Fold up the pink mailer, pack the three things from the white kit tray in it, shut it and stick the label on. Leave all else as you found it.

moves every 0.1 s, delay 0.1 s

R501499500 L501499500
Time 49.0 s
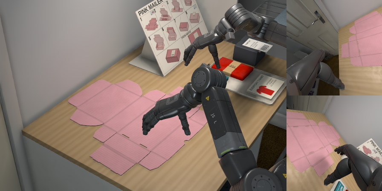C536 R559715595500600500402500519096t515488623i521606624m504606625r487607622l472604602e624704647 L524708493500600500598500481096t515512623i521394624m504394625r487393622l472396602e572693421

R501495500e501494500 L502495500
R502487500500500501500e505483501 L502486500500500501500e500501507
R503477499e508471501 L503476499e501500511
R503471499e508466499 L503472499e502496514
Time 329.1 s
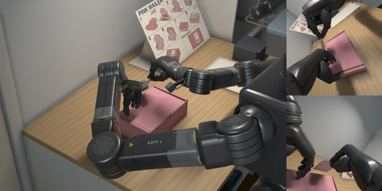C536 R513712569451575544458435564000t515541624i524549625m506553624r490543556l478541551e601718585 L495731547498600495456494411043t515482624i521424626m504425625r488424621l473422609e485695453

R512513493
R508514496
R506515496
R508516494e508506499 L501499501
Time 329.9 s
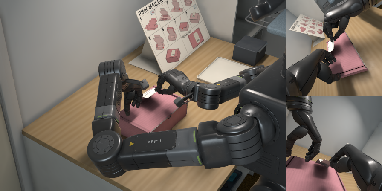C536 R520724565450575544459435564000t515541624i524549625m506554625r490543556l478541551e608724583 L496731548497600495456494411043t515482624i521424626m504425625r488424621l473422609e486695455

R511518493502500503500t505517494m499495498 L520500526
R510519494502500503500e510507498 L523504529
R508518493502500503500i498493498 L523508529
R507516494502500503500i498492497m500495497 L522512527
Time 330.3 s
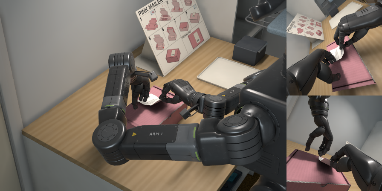C536 R524731562447571546461432562000t516542624i524552626m506554625r490543556l478541551e612728581 L503731558497600492456491411043t515482624i521424626m504425625r488424621l473422609e488695466

R504509496i498491497 L514508517
R502503498t504517493
Ri498493498
R501499499m500494498 L500499499
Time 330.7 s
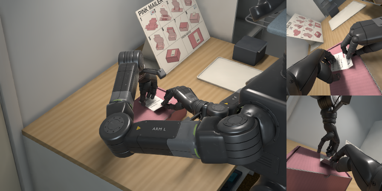C536 R526736561445569547463430561000t516541625i525551626m506554625r490543556l478541551e614730580 L509735566497600492456491411043t515482624i521424626m504425625r488424621l473422609e491696473

Rm500494497
R501498500501499500500t504518492i497492497
R500495501502497499500t504519492m499493497
R500493501502495498500 L501499499
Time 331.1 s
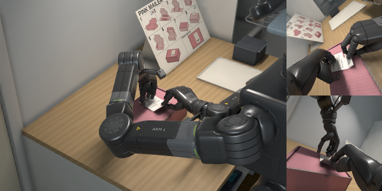C536 R526736560445569547463429560000t516541624i524551626m507554625r490543556l478541551e615730580 L509735566497600492456491411043t515482624i521424626m504425625r488424621l473422609e491697473

R500495502503495498500
R499498502503494498500
R499500503503494498500
R499501503502495499500
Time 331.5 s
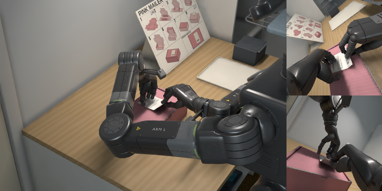C536 R526734561444569546457428555000t516541624i524550626m506553625r490543556l478541551e616728584 L509735566497600492456491411043t515482624i521424626m504425625r488424621l473422609e491697473

R500503502501497500500
R500504500
hold
R500500499
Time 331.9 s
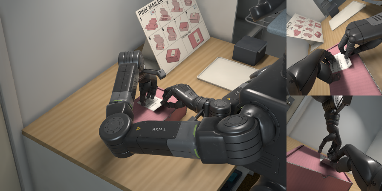C536 R525735562442569544454428552000t516541624i524551626m506553625r490543556l478541551e619726585 L509735566497600492456491411043t515482624i521424626m504425625r488424621l473422609e491697473

hold
hold
Rt505528486i497488495m499490494 L501505499e499499499
Rt506534481i496485493m499487492 L501511499
L500514499
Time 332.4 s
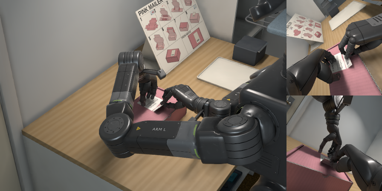C536 R525736562442569544454428552000t516541624i524550626m506553625r490543556l478541551e619727585 L509736566497600492456491411043t515482624i521424626m504425625r488424621l473422609e491696473

Rt505527487i498490496m501490495 L500513499
Rt504509497i504495499m501496498 L500510498
Rt502499500i505500500m501500500 L500510498499500501500
Rt501498500i501501500m499501500
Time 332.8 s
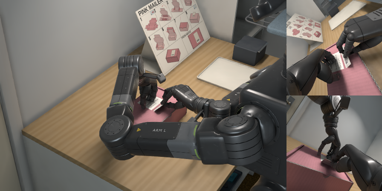C536 R525736562442569545454428551000t515542624i523551626m506553624r490543556l478541551e619726585 L509738566497600494456493411041t515482624i521426625m504426625r488424621l473422609e491698472

Rt500498500i500502501m500502500 Lm500498501
Rt501498500i500503501m500503500 Li500497501
Rt501495500i500507500m500506500r500499501l500499501 Li500496501m499498502
Rt501488500i500512500m501512501r500499502l501498503 Lm499497502
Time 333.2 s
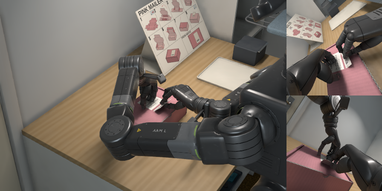C536 R525736562442569544454428552002t514538624i524554627m505556624r490543556l478541551e619727585 L509739566497600494456494411040t515482624i521427625m504426624r488424621l473422609e491698472

Rt501488499i500512500m501509500r500498506l501498505 Li499495501
Rt502490499i500507499m501504500r500499504
Rt502494499r500499507 Li500494501m500496502
Rl500500502
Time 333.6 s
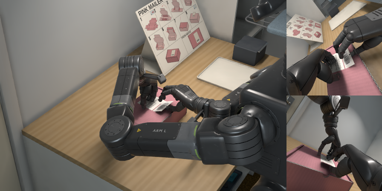C536 R525736562442569545454428552024t514526624i524565626m506565625r490541561l479539555e619727585 L509738566497600494455494411040t515482624i521427625m504427625r488424621l473422609e491698472

Rt502499500m500500501r500499503 Li500493501m500495502
Rr500500502l500500502
Rt503501501 Li500492501
Rt503502501l500500502 Lm500495502
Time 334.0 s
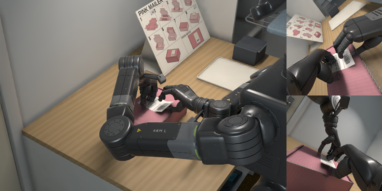C536 R525736562442568545454428551026t514524624i524565625m506565625r490540565l479539558e619727585 L509738566497600494455494411041t515482624i521427625m504426625r488424621l473422609e491698472

R501499499t503502501
R504499496501499499500t503503500 Li500492501
R508499494e503498502 Lm500495503
R512499491501498499500t502502500
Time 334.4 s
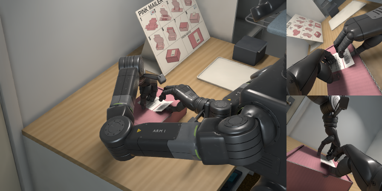C536 R526736561442568545453428551023t516527625i524565625m506565626r490541566l478539559e619726586 L509738566497600494455494411041t515482624i521426625m504426625r488424621l473422609e491698472

R514497489501497499500t501501500 Li500491501
R514498489502497498500t499501500
R513497491503496498500t498500500 Lm499494502
R514497490503495497500t498500500
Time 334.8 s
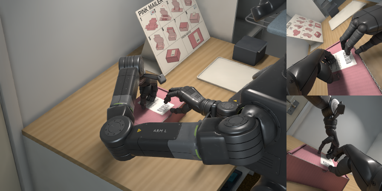C536 R531735558442568544451427548021t517529624i524565625m506565626r490541566l478539559e621726586 L509738566496600495455494411042t515482624i521424626m504425625r488424621l473422609e491698472

R514496490504494497500e506496506
R509497494 Li500494501
Lm499494502
Li500495500
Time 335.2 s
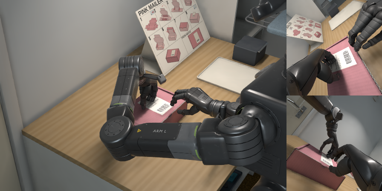C536 R536734554441568543445427541021t515529624i524565625m506565626r490541566l478539559e623725588 L509738566497600495455494411043t515482624i521424626m504425625r488424621l473422609e491698472

Li500495500
R500500500
R501506496498500497500
R503516489494499492500
R503524485492499489500 Li500496501
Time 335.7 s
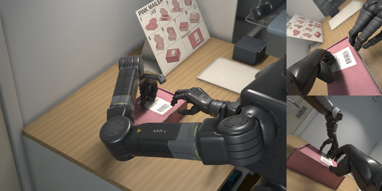C536 R536734554442569543445428541021t515529624i524565625m506565626r490541566l478539559e623726587 L509738566497600494455494411042t515482624i521424625m504425625r488424621l473422609e491698472

R503527486492499489500e497508491
R500528491494499492500e499506494 L499509500i501496501
R496529498e503504496 L498508502497499501500
R495524503e504503497 L502507501
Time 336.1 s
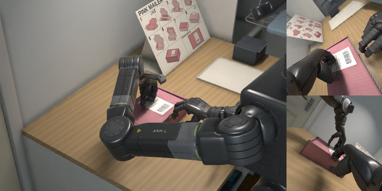C536 R537745548451580535435440547021t515529624i524565625m506565626r490541566l478539559e623729584 L509738566497600494455494411042t515482624i521424626m504425625r488424621l473422609e491698472

L509507495498499501500i500496500m499493502
L516507489
R501499500 L520507485
L521507484m501495502
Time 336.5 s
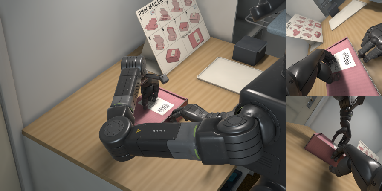C536 R536751549452581534434441547021t515529624i524565625m506564625r490541566l478539559e624730583 L511738565496600494457493410044t515482624i521422626m503424625r488424621l473422609e491698471

L520507484i500500501
L520507483i500501500m502497502
L520507483i500502500m502498502
R501492500498502497500 L517501486i500503500m502499501
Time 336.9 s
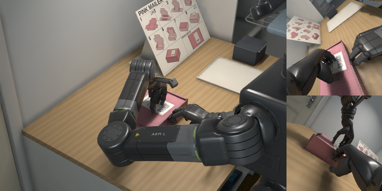C536 R536751549452581534434441547021t515529624i524565625m506565626r490541566l478539559e624730584 L518738560496600495457493410046t515482624i521421626m503421626r488424621l473422609e490700467

R504480500494505492500 L510491491m501500501
R506469505491507489500t500495500i500505500m500505500 L502482494i500502500
R508465513489507488500e484489506 L496474494m500503499
R508465521489508488500e486485511 L491475484
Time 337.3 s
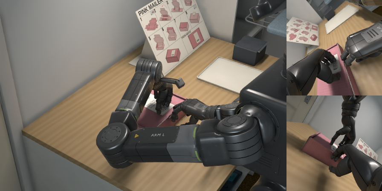C536 R538743550464588529432453556026t515526624i524567625m506567626r490541566l478539559e619728584 L522734556496600493457492410044t515482624i521424626m505421627r488424621l473422609e489698466

R507466528489508488500e489483512 L484478471m499503499
R508469534491507489500t500496500i500504500m500504500e499482515 L477480459
R509475540493504492500t500492500i500508500m500508500e513480519 L475481455
R512480545496502495500 L475482455
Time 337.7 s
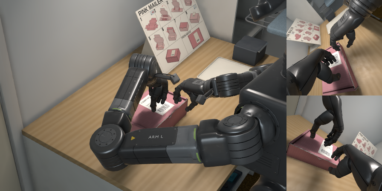C536 R541731562480596519432472568034t515522624i524572625m506572626r490541566l478539559e618721590 L515726544496600493457492410043t515482624i521425626m504425626r488424621l473422609e485693452

R514484549497501497500 L476482456
R515485550498500498500 L476482455
R513485549498500499500 L476482456e499486455
R510487539499500499500 L480485465
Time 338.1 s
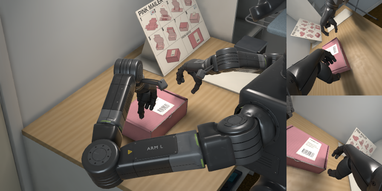C536 R546725578485598515432478570046t515516624i524577625m506577626r490541566l478539559e629715596 L507719529496600493457492410042t515482624i521425626m504425626r488424621l473422609e484691438

R506493521 L490491481
hold
hold
hold
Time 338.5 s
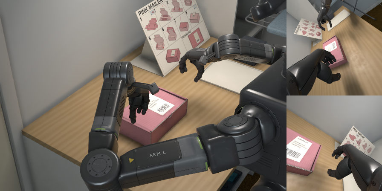C536 R548722589486598514432480570046t515516624i524577625m506577626r490541566l478539559e637711599 L502716519496600493457492410042t515482624i521425626m504425626r488424621l473422609e484687429

hold
hold
R500499498 L501499499
hold
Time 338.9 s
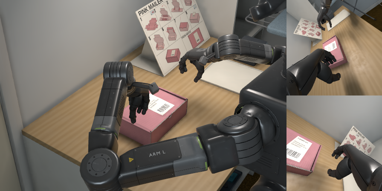C536 R548722589486598515432480570046t515516624i524577625m506577626r490541566l478539559e637711599 L502716519496600492457491410042t515482624i521425626m504425626r488424621l473422609e484687429

hold
L501499499
hold
hold
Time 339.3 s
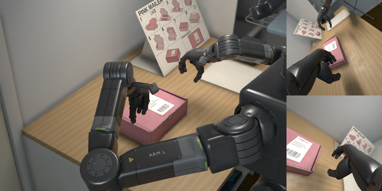C536 R548722588486598515432480570046t515516624i524577625m506577626r490541566l478539559e636711599 L502716519496600492457491410042t515482624i521425626m504425626r488424621l473422609e484687429

hold
hold
hold
hold
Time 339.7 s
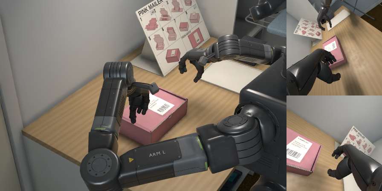C536 R548722588486598515432480570046t515516624i524578625m506577626r490541566l478539559e636711599 L502716519496600492457491410042t515482624i521425626m504425626r488424621l473422609e484687429

done
